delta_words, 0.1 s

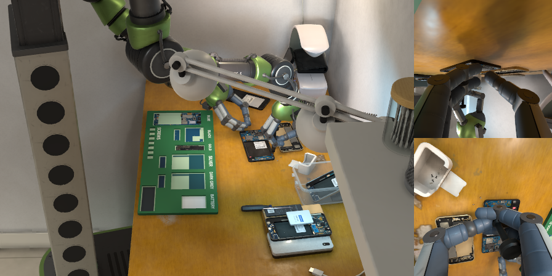R 197 1009 1372, -17 98 -4, -95 -18 -27, 0, tips 0 4 125, 12 -1 128, -12 4 128. L 110 1027 1499, 65 57 -51, 65 -7 75, 4, tips 0 11 146, 12 -10 147, -12 -10 147. Base. Camera 1054, 0 58 81, 100 0 0

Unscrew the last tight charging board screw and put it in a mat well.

R left 1 up 2 ccw 1t500514487i500486490m500489493 L left 1 down 2 tipaway 0 open 1t500501500i500497501m500500500 B500500500
